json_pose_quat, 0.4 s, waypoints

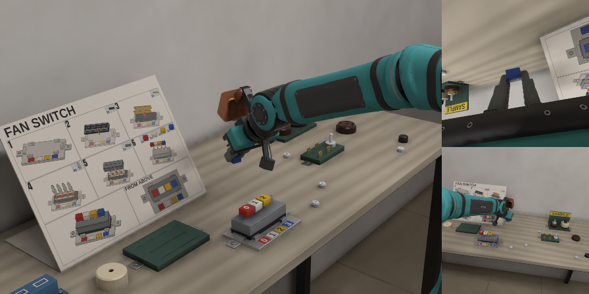R 612 -236 96, 64 -29 -71, 41 91 0, 21. Camera -122 951 715, 50 -77 -39, -84 -54 -3
{"arm": {"position": [0.612, -0.236, 0.096], "rotation": [0.370, 0.196, 0.904, -0.081], "gripper": 0.021}}

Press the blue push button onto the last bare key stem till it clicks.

{"arm": {"position": [0.560, -0.198, 0.097], "rotation": [0.341, 0.414, 0.827, -0.171], "gripper": 0.000}}
